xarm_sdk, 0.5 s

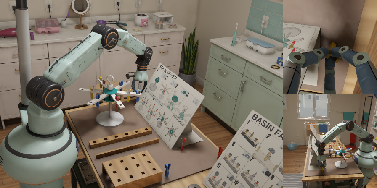R 550 233 77, -13 -10 -99, 40 91 -14, 6, tips 0 -11 146, 10 5 147, -9 5 147. Base. Camera -153 -1123 910, 41 77 -48, 90 -44 6
arm.set_servo_cartesian([550.0, 233.2, 76.9, -171.9, -4.5, 155.6])
arm.set_gripper_position(38)
arm.move_thumb(0.0, -11.3, 146.4)
arm.move_index(10.1, 5.3, 146.9)
arm.move_middle(-9.5, 5.0, 147.1)
base.move(0.0, 0.0, 0.0)

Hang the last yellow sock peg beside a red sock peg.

arm.set_servo_cartesian([545.2, 215.4, 150.3, -172.6, -4.7, 158.6])
arm.set_gripper_position(0)
arm.move_thumb(0.0, -8.6, 145.1)
arm.move_index(4.4, 2.5, 144.1)
arm.move_middle(-3.8, 2.3, 144.2)
